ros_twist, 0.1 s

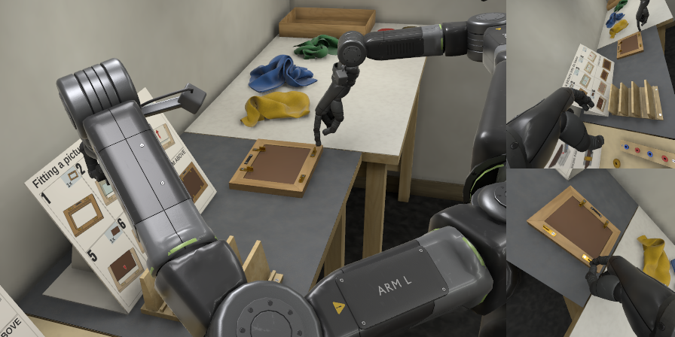R 424 -454 72, -40 -5 -92, 91 11 -40, 0, tips 33 78 94, 29 110 122, 5 40 64, -10 38 59, -22 38 54. L 495 280 324, 0 0 -100, -66 75 0, 59, tips 15 -10 125, 24 -84 126, 7 -84 126, -10 -41 66, -21 -39 59. Base. Camera 40 801 754, 39 -77 -51, -90 -42 -6

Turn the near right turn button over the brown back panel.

right_twist: {linear: {x: 0.058, y: -0.001, z: -0.021}, angular: {x: 0.00, y: 0.00, z: 0.00}}
right_gripper: {position: 0.000}
right_thumb: {thumb_x: 0.000, thumb_y: 0.000, thumb_z: 0.000}
right_index: {index_x: 0.000, index_y: 0.000, index_z: 0.000}
right_middle: {middle_x: 0.000, middle_y: 0.000, middle_z: 0.000}
right_ring: {ring_x: 0.000, ring_y: 0.000, ring_z: 0.000}
right_little: {little_x: 0.000, little_y: 0.000, little_z: 0.000}
left_twist: {linear: {x: 0.000, y: 0.000, z: 0.000}, angular: {x: 0.00, y: 0.00, z: 0.00}}
left_gripper: {position: 0.060}
left_thumb: {thumb_x: 0.000, thumb_y: 0.000, thumb_z: 0.000}
left_index: {index_x: 0.000, index_y: 0.000, index_z: 0.000}
left_middle: {middle_x: 0.000, middle_y: 0.000, middle_z: 0.000}
left_ring: {ring_x: 0.000, ring_y: 0.000, ring_z: 0.000}
left_little: {little_x: 0.000, little_y: 0.000, little_z: 0.000}
cmd_vel: {linear: {x: 0.000, y: 0.000}, angular: {z: 0.00}}
